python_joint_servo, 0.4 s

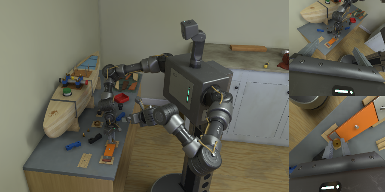R joints 71 38 -110 97 -60 -18 -155, 446 -284 52, 0 0 -100, 85 52 0, 25. L joints 78 43 -51 122 -65 18 -95, 457 85 488, 0 -82 -57, -100 1 -3, 110. Torso joints 804. Base. Camera 938 1053 1273, -41 -75 -52, -89 46 4
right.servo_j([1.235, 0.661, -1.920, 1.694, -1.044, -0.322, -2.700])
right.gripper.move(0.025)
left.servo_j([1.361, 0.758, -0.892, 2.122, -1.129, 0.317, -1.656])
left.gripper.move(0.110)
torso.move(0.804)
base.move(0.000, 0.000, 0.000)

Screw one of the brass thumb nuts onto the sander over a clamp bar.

right.servo_j([1.214, 0.654, -1.926, 1.666, -1.020, -0.327, -2.723])
right.gripper.move(0.014)
